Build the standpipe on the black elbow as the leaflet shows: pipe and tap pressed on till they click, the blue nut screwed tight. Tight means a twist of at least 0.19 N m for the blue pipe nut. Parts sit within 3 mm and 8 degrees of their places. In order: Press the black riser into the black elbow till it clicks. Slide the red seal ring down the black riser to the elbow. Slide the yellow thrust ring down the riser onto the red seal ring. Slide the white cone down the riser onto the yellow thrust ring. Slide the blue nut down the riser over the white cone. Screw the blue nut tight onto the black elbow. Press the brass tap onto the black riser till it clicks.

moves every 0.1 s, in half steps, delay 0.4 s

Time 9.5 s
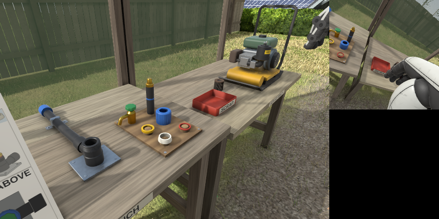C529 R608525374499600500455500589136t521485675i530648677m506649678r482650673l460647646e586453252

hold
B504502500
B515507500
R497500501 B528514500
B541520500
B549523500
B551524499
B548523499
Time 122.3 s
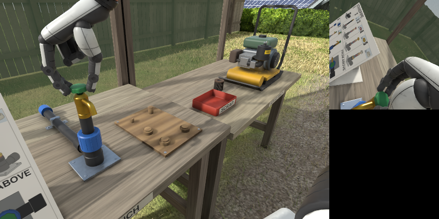C529 R447544361499600501400499492034t521539677i535594679m509595678r486561580l469559572e549468293

R504444500i499510499m500510500r500497510l501498508
R511430505t500495500i500505500m500503500l501498506
R532432515r499500505l500500504
R557444529r500500503l500500502
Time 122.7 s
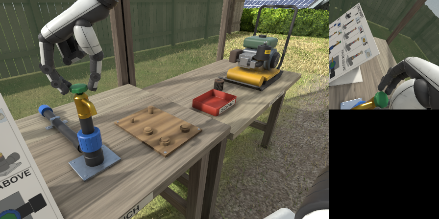C529 R447543361500600501400500492046t521533676i534600678m509602678r486560582l469558574e549469293

R573464537i500499500r500500503l500500503
R581482543l501500502
R580492541r500500502l501500502
R570496535
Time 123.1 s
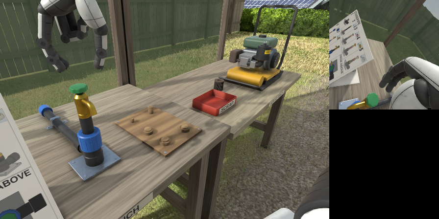C529 R450531362499600501400499492061t521526676i534608678m509608678r486558590l469556581e551468292

R552498525
R536498517
R520498509
hold
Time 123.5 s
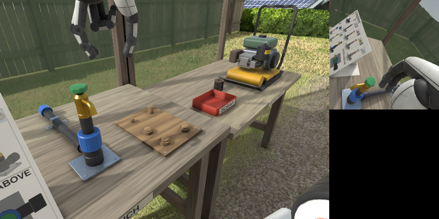C529 R466525371498600501400498492060t521526676i534607678m509608678r486558593l470556584e553468290

hold
hold
hold
hold
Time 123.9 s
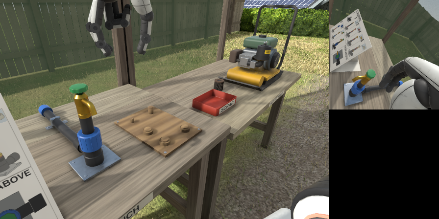C529 R474525375499600501400499492060t521526676i534607678m509608678r486558594l470556584e554468291

hold
hold
hold
hold
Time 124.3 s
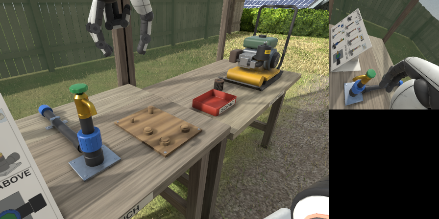C529 R474525375499600501400499492060t521526676i534607678m509608678r486558594l470556584e554468291

hold
hold
hold
hold
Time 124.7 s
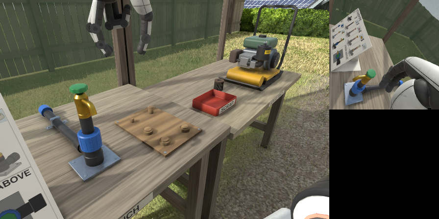C529 R474525375499600501400500492060t521526676i534607678m509608678r486558594l470556584e554468291

done
